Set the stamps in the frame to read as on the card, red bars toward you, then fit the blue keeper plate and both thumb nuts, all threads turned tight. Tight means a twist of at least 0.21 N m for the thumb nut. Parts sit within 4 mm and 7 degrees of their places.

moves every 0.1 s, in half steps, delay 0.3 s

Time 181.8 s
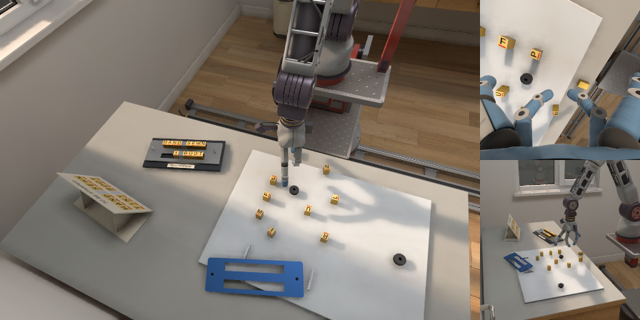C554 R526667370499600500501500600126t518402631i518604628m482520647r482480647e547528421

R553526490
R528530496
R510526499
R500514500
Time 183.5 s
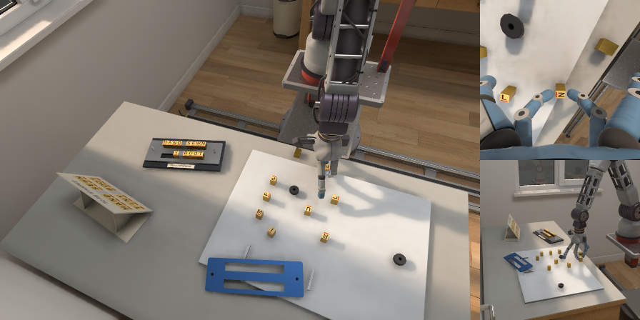C554 R547678367500600500498500600126t518402631i518604628m482520647r482480647e555532411

Rm500491500r500509500
hold
Rm500491500r500509500
Rm500490498r500510499
Rm500488498r500511498
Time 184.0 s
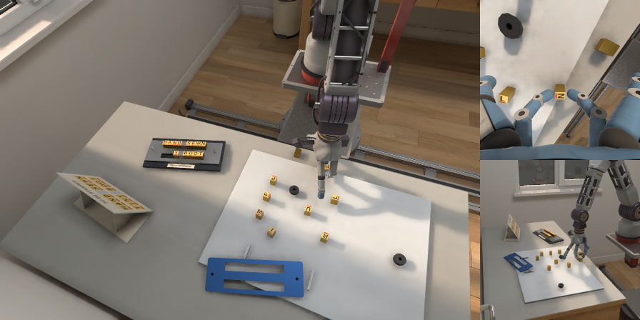C554 R547679367500600500498500600126t518402631i518604628m482519647r482481647e555533410

Rm500488497r500512497
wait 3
R500488500
R498472498
R489448492
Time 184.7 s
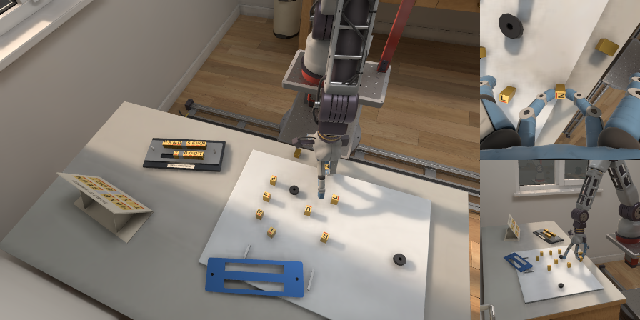C554 R547678367500600500498500600126t518402631i518604628m482515649r482485649e555533411

R475438482
R450452463
R425480449500502500500
R409498449
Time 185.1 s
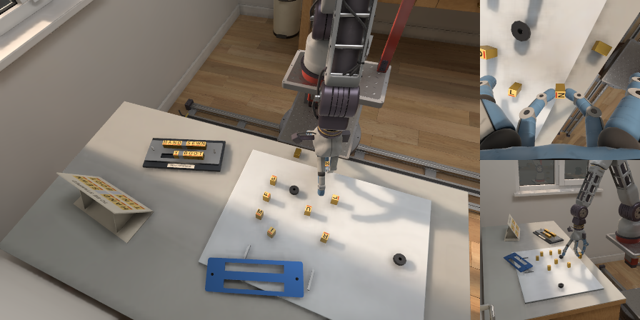C554 R545669365500600500498500600126t518402631i518604628m482515649r482485649e555529417

R405500462
R403500488
R401500515498502502500
R400500531
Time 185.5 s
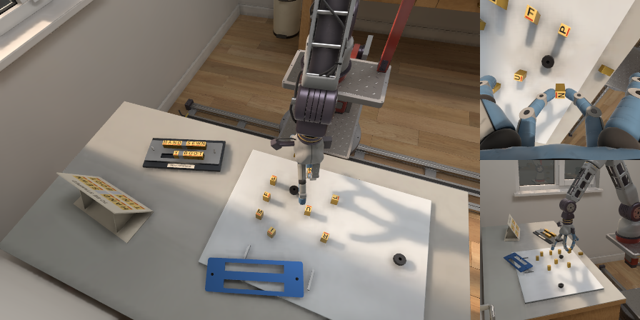C554 R530666356501600500499500600126t518402631i518604628m482515649r482485649e549531414

R400500535500502502500
R400500535500502500500
R400500535500502500500
R400500535500502502500
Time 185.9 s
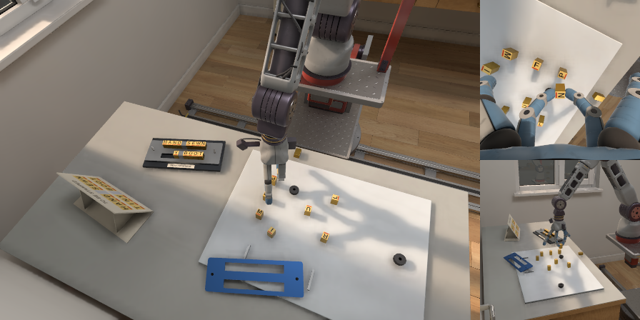C554 R509666359500600500500500600126t518402631i518604628m482515649r482485649e539533414

R400500535500502502500
R400500535500502502500
R400500535500502502500
R400500533500502502500
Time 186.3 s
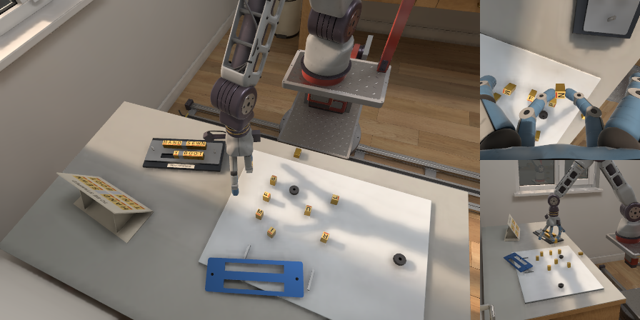C554 R488666366500600500502500600126t518402631i518604628m482515649r482485649e529535418

R400500535500502500500
R400498535500502500500
R400500535500504502500
R400502533
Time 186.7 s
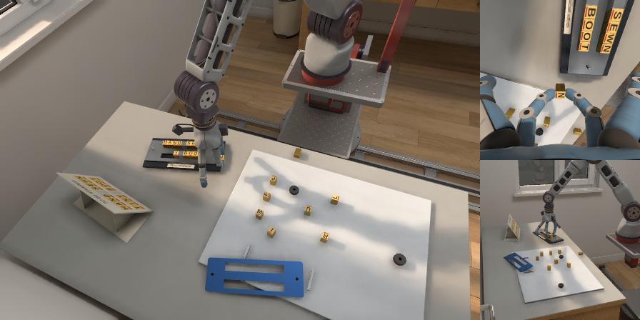C554 R467666373500600500503500600126t518402631i518604628m482515649r482485649e518539421

R400500535
R402500535500502500500
R406502532
R423514526
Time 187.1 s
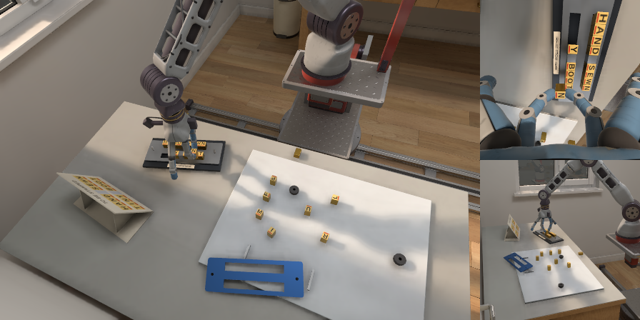C554 R446666380499600500505500600126t518402631i518604628m482515649r482485649e507544424

R446524518500502502500
R473528510
R490526503
R498514500
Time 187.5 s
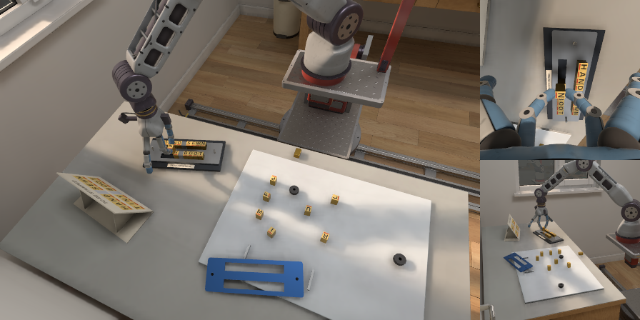C554 R428668386500600500506500600126t518402631i518604628m482515649r482485649e496552426

hold
hold
hold
hold
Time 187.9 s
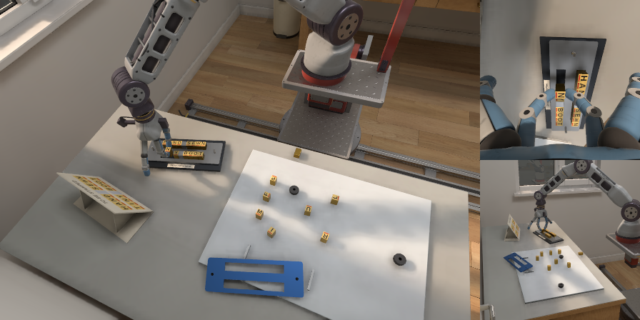C554 R425672387499600500507500600126t518402631i518604628m482515649r482485649e493556426

R500502500
R500506502499500496500
R502510502499502496500
R502508500
R502506500
R500508500
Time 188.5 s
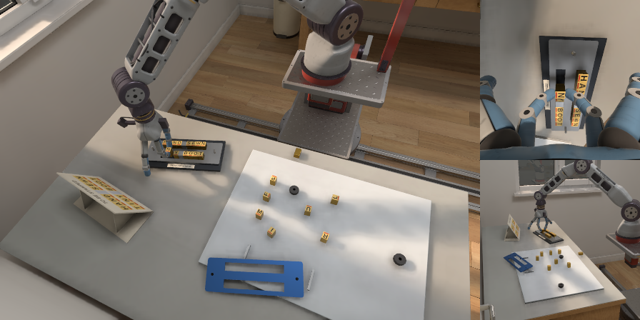C554 R426674387500600499507500600126t518402631i518604628m482515649r482485649e492557426

R502510500
R502510500
R504508499
R506504499
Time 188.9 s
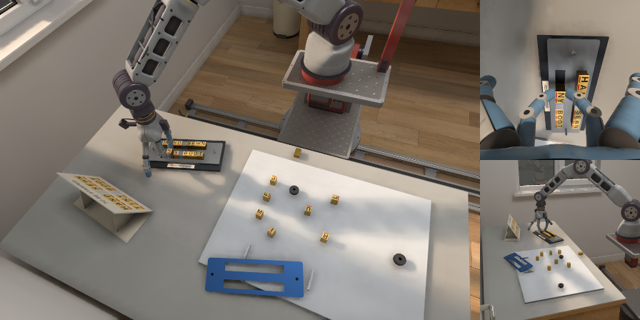C554 R426675387500600499507500600126t518402631i518604628m482515649r482485649e492557426

hold
R502500500
hold
hold
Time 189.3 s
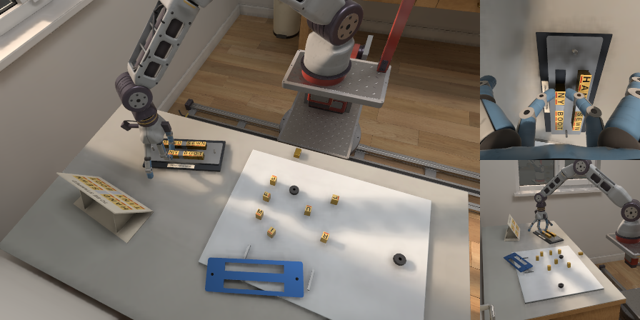C554 R427676387500600499507501600126t518402631i518604628m482515649r482485649e492557425

hold
Rm500503500r500497500
Rm500505500r500495500
Rm500506500r500494500
Rm500503500r500497500
Rm500500499r500500499
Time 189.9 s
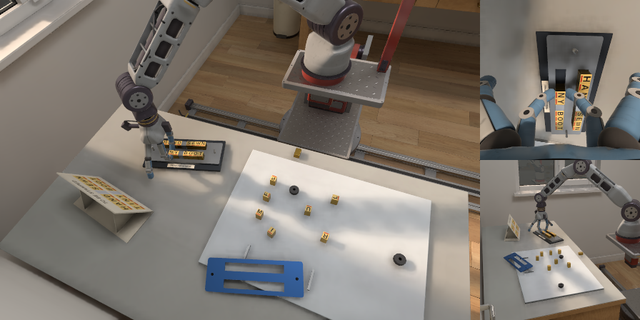C554 R427677387500600499507501600126t518402631i518604628m482516649r482484649e492557425

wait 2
Rm500500498r500500498
hold
Rm500501499r500499499
hold
Rr500499500
R500498500m500501500
R500486500
R502470498500496500500
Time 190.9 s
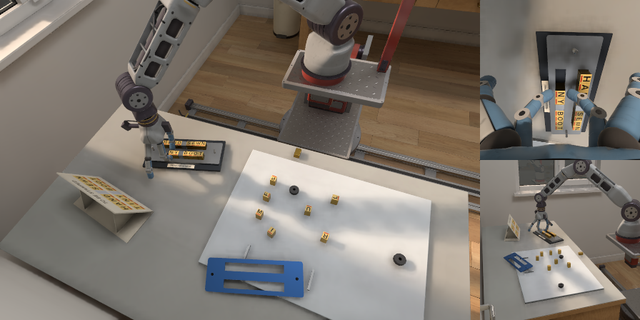C554 R427676387500600499507501600126t518402631i518604628m482519647r482481647e492557425

R512456486500476500500
R524454472500452500500
R534468458500430498500
R543488451500416498500
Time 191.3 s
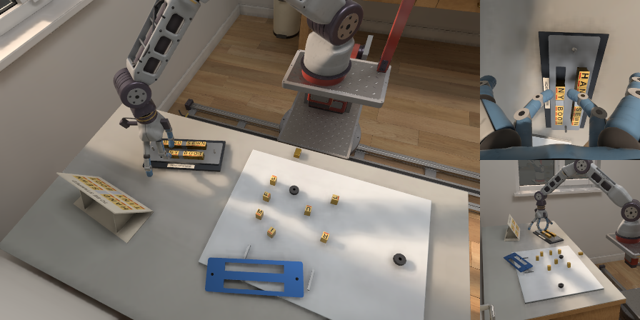C554 R427672387500600499505501600126t518402631i518604628m482520647r482481647e493556426

R549500448500410498500
R551498450500410500500
R551500452500410500500
R554500453500410498500
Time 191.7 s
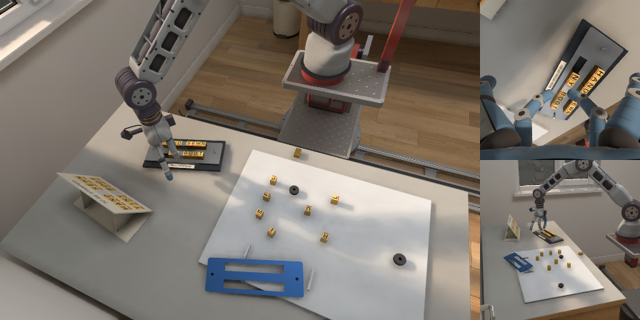C554 R435667378501600500454501589126t518402631i518604628m482520647r482481647e498552423

R554502455500410498500
R554500457498410498500
R555500459498410498500
R555498461500410498500
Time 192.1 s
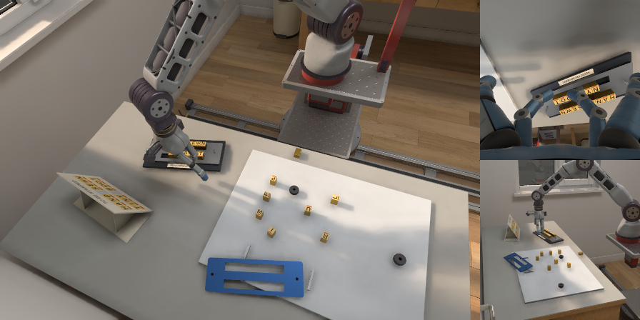C554 R446667368501600501409500542126t518402631i518604628m482520647r482481647e504550418

R557500465500410500500
R556500467500410500500
R554500468500410498500
R554500470500410498500
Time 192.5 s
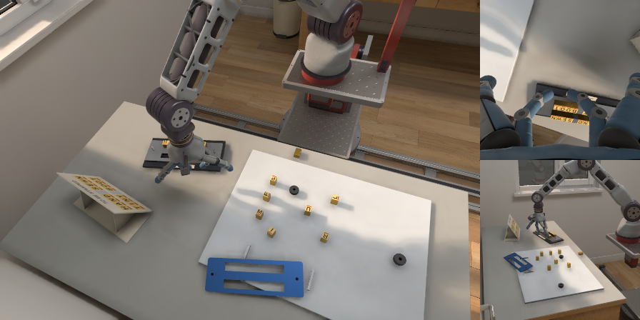C554 R460667359500600501405500470126t518402631i518604628m482520647r482481647e512548413

R552500472500410498500
R551500474500410498500
R547500475500410498500
R545500475500410498500
